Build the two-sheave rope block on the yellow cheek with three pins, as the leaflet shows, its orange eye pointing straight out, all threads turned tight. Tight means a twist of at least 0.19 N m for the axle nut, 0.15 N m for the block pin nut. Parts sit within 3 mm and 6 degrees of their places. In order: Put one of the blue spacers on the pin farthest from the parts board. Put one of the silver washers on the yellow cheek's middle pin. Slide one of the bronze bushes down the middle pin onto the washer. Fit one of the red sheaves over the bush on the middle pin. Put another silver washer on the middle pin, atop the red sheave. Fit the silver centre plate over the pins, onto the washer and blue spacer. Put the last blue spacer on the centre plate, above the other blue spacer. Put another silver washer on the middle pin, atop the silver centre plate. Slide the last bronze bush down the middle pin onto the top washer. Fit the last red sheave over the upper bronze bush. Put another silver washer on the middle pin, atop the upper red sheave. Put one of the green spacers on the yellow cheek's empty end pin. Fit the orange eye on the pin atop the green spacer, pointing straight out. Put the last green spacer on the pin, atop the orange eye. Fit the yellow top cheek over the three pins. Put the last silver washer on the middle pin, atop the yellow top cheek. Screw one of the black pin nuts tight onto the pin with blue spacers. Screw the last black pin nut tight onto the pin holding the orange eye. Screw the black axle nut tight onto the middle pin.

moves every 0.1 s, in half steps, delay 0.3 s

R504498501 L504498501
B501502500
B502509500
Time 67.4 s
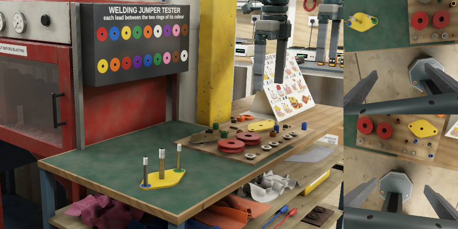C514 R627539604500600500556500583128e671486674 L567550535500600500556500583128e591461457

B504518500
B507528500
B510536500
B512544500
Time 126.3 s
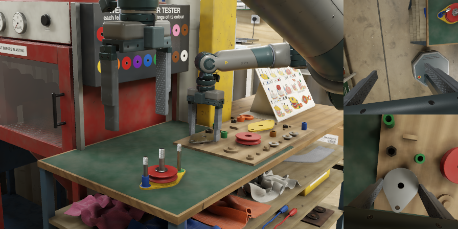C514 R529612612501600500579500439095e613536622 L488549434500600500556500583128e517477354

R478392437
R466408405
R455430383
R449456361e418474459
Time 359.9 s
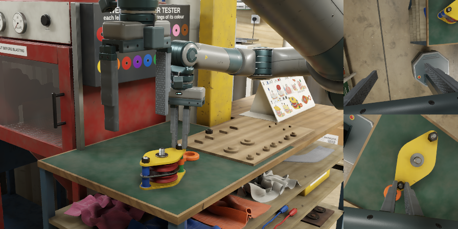C514 R507597541500600500403500525018e573542594 L488549434500600500556500583128e517477354

R504500501498504500512
hold
hold
hold
R502490500
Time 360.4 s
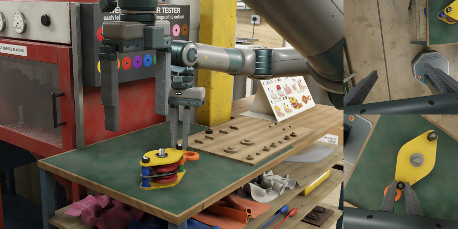C514 R507597541500600500404500526030e573542595 L488549434500600500556500583128e517477354

R504474501
R509458520500490500500
R518452550502472500500
R529458590502452500500e546458553
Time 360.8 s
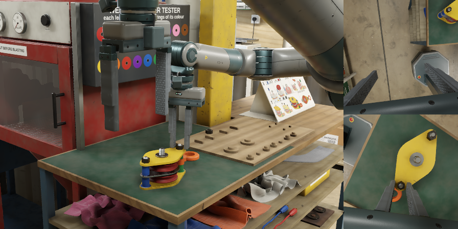C514 R507597541500600499404500527030e573542595 L488549434500600500556500583128e517477354

R539474624500432500500e571464571
R548488648500420500503
R550496659500412500500
R551498661500410500500
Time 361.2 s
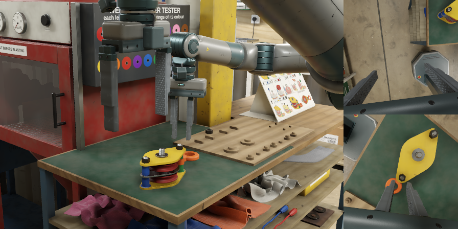C514 R510590549500600500401500511030e579536602 L488549434500600500556500583128e517477354

R551498661500410500500
R551498661500410500500
R551498663502410500500
R551500663502410502503
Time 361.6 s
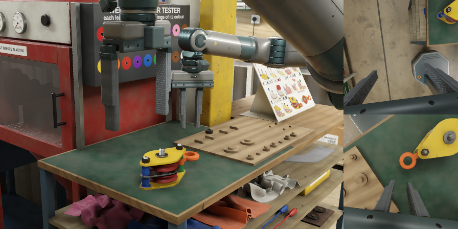C514 R517590574500600499406500465033e595534614 L488549434500600500556500583128e517477354

R551504661502410502500
R550510657502412500500
R549518651502416500500
R545530638502422500500
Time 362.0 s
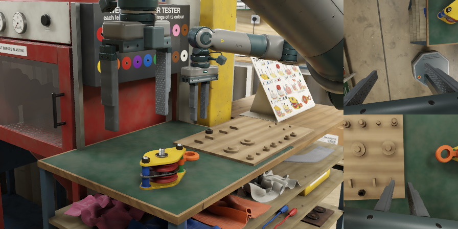C514 R524590600500600499434499425036e609532621 L488549434500600500556500583128e517477354

R540544623502430500500
R532554597502444500500
R521558565502462500500
R514548535
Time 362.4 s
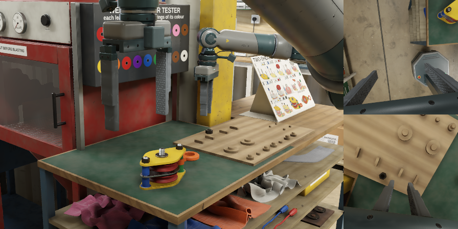C514 R532593624500600499474499403036e617533624 L488549434500600500556500583128e517477354

hold
R504512503
hold
hold
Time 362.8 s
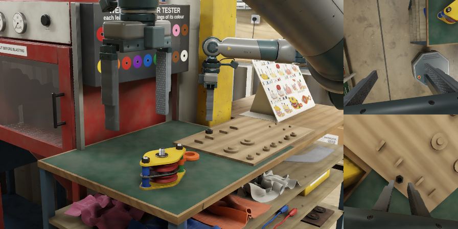C514 R535602635500600499495499400036e620536625 L488549434500600500556500583128e517477354

hold
hold
R502498500
R502504500
R502518500
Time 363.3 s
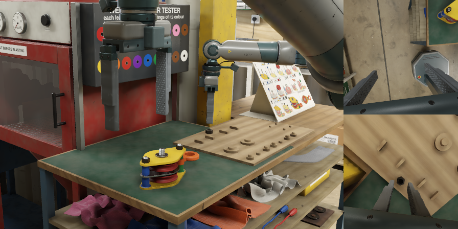C514 R535603635500600500495500400036e620536625 L488549434500600500556500583128e517477354

R502532498
R502542498
R500544500500502500500
R502540500
R502530500
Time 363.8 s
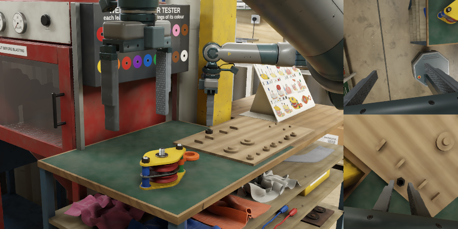C514 R535607635500600500495500400036e620538624 L488549434500600500556500583128e517477354

R502518498500500500500
hold
R502502498
R502498500500500500478
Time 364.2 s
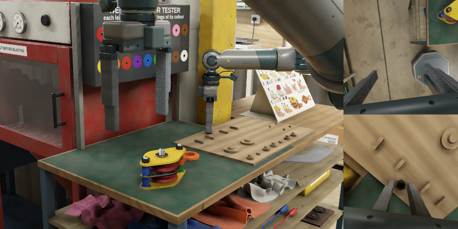C514 R535613635500600500494500400036e619541624 L488549434500600500556500583128e517477354

R502498500
hold
hold
hold
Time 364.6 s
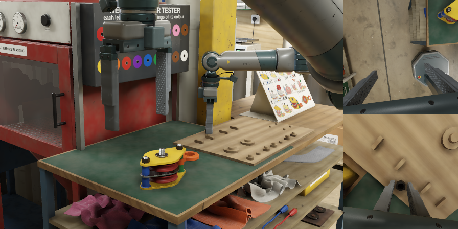C514 R535613635501600500494500400023e619541624 L488549434500600500556500583128e517477354

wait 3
R500498498
hold
hold
R502480498
R502460498
R499426492500494500500
R495404481500484500500
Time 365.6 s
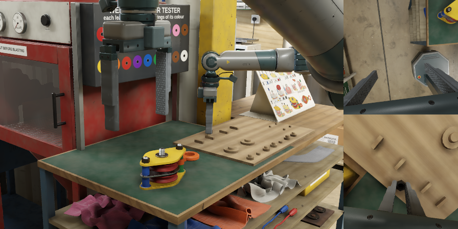C514 R534613635501600500494500400023e619541624 L488549434500600500556500583128e517477354

R487392457500460500500
R477396431500438500500
R470418405500416500500
R464444392500402500500
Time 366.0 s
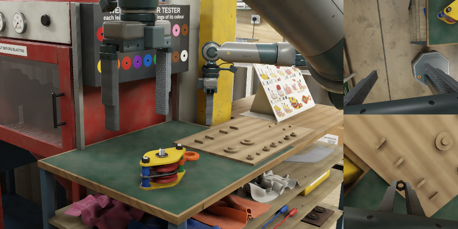C514 R534602633500600500499500400023e619537624 L489549434500600500556500583128e517477354

R461470382498394500500
R458486379498390500500e445488478
R459494375498388500500
R458496377500388500500
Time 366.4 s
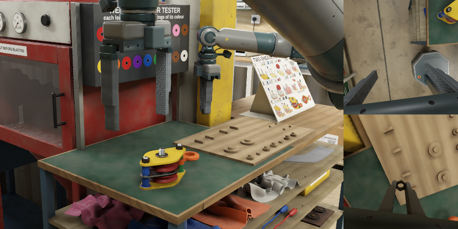C514 R528589616500600500550500413023e613531623 L488549434500600500556500583128e517477354

R459496375500386500500
R459498375500386500500
R459500375498386500500
R456498377498388500500
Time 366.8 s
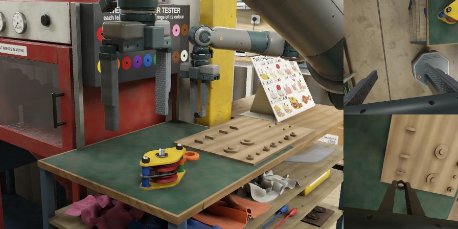C514 R521589597500600500591500458023e603529618 L488549434500600500556500583128e517477354

R456498377498388502500
R458498377500386502500
R459498375500386502500
R459498375500386502500
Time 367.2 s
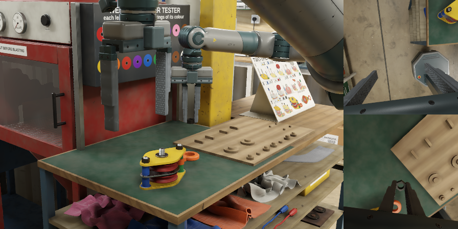C514 R514589577501600500598499520023e591529612 L488549434500600500556500583128e517477354

R458498377500388500500
R458498377500388500500
R458498377500388502500
R460498377500388502500
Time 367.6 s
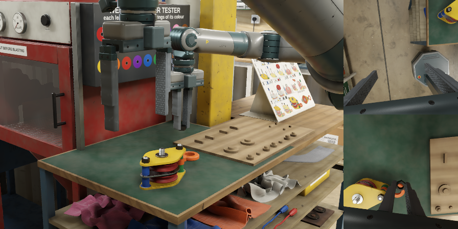C514 R507589557500600500568500574023e579529602 L488549434500600500556500583128e517477354

R463496386500394502500
R465496397500404502500
R472496416500422502500
R480498438500440502500
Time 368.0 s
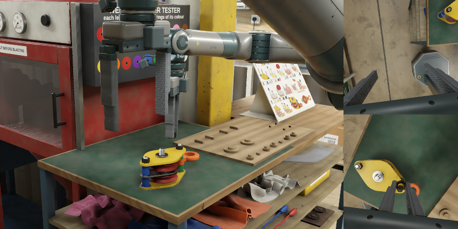C514 R500589538500600500513500599023e567528590 L488549434500600500556500583128e517477354

R490498462500464500500
hold
R501498494500494500500
hold
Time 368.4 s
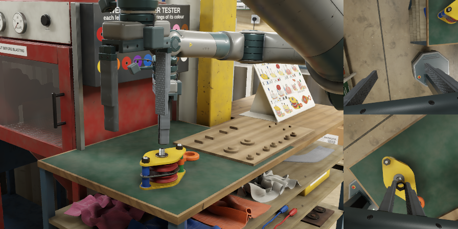C514 R496589526500600500475500597023e561527581 L488549434500600500556500583128e517477354

hold
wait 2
R504500501500488500500
R504504503500478500500
R504506503500466500500
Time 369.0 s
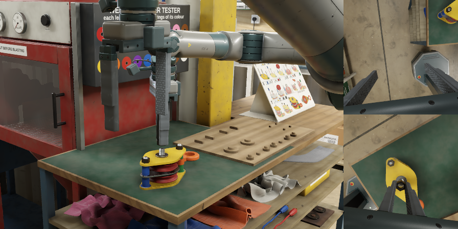C514 R495589525500600500472500596023e560527580 L488549434500600500556500583128e517477354

R504506503500462500500
R502508502500464500500
R502508502500470502500
R502512502
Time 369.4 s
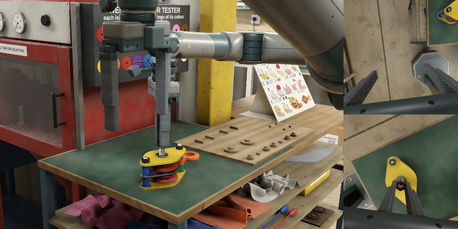C514 R495590525500600500458500591023e561528580 L488549434500600500556500583128e517477354

R504514501500490502500
R504516501500496500500
R504516501
hold
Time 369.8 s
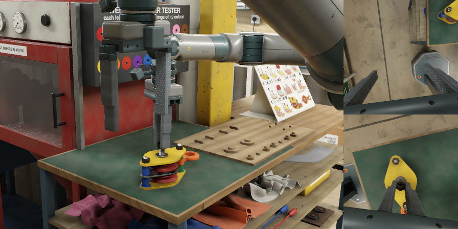C514 R495592526500600500447500585023e561528581 L488549434500600500556500583128e517477354

hold
hold
R502502498500522500500
R502502498500546500500
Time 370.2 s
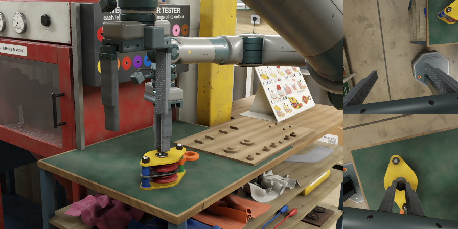C514 R495594526500600500446500584023e561530581 L488549434500600500556500583128e517477354

R502502498500582500500
R502502498500610500500
R502502500500630500500
R502502500500638500500
R502502500498642500500
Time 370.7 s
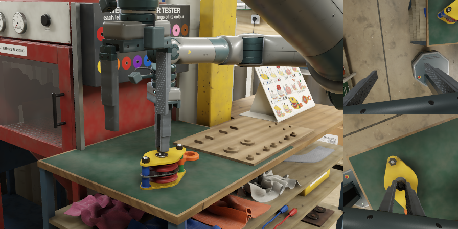C514 R495594526500600500464500593023e561530581 L488549434500600500556500583128e517477354

R502502500498642502500
R502502500498642502500
R502502500498642500500
R502502500498642500500e497520493
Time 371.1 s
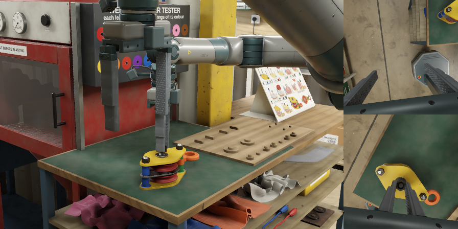C514 R495594526500600500543500590023e561531580 L488549434500600500556500583128e517477354

R502502500500642502500
R502502500500642502500
R502502500498642502500
R504502501498642502500
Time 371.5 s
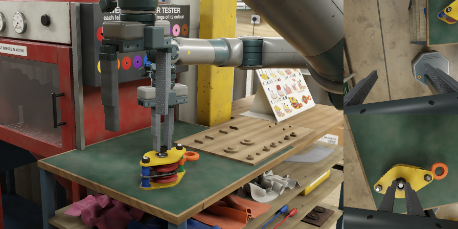C514 R495594525500600500594500535023e561533580 L488549434500600500556500583128e517476354

R504502503500642502500
R504500503500642502500
R504500501500642502500
R504500501500642502500
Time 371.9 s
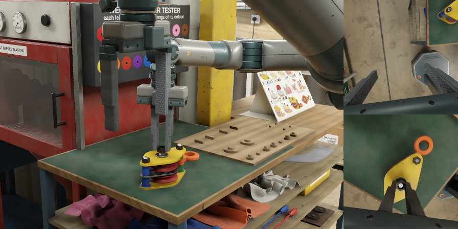C514 R495594525500600500595500468023e561534580 L488549434500600500556500583128e517476354

R504500501500642502500
R504500501500642502500e497524491
R504500501500642502500
R504500501500640500500e499508496
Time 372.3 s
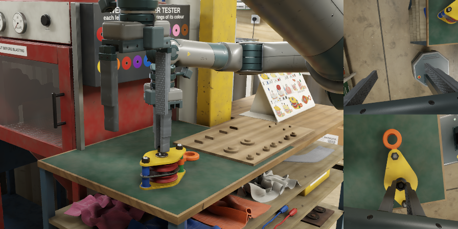C514 R495594526500600500537500407023e561537579 L488549434500600500556500583128e517476354

R504500501500640500500e500494500
R504500501500640502500
R504500501500640502500
R504500501500640502500
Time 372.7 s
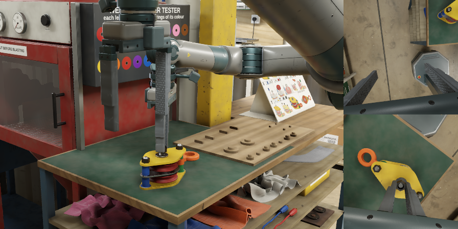C514 R495594526500600500470500405023e561539579 L488549434500600500556500583128e517476354

R504500499498642500500
R504500499498642500500
R504500499498638502500
R504500499500618502500
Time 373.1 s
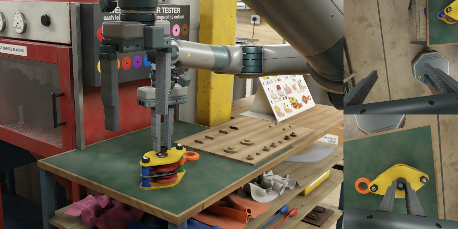C514 R495594526500600500408500461023e561539579 L488549434500600500556500583128e517476354

R504500499500594502512
R504500499500560500500
hold
hold
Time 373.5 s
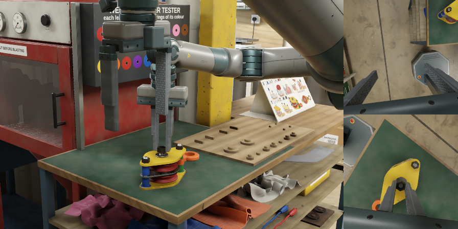C514 R495594526500600500405500532023e561542578 L488549434500600500556500583128e517476354

hold
hold
R502498500500496502500
R502496500500478502500
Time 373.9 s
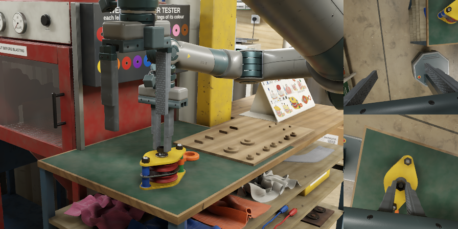C514 R495594526500600500413500550023e561542578 L488549434500600500556500583128e517476354

R502496502500452502500
R504496501500416500500
R504498501500386500500
R502498500500366500500
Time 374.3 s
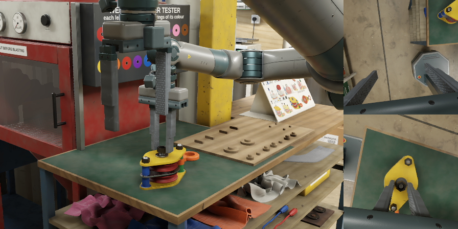C514 R495594525500600500411500545035e561542578 L488549434500600500556500583128e517476354

R502498502500358500500
R502498500500356500500
R504498501500354500500
R504496501500354500500
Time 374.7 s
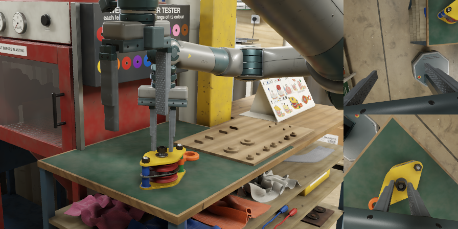C514 R495594526500600500401500486035e561539579 L488549434500600500556500583128e517476354

R504496501500354500500
R502496500500354502500
R502498500500354502500
R504498501500354502500
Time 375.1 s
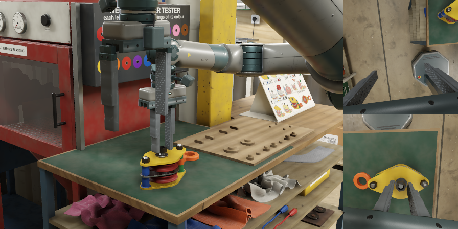C514 R496594526500600500441500419035e561536580 L488549434500600500556500583128e517476354

R504498501500354500500
R502498500502354500500
R502498500502354500500
R502498500500354500500
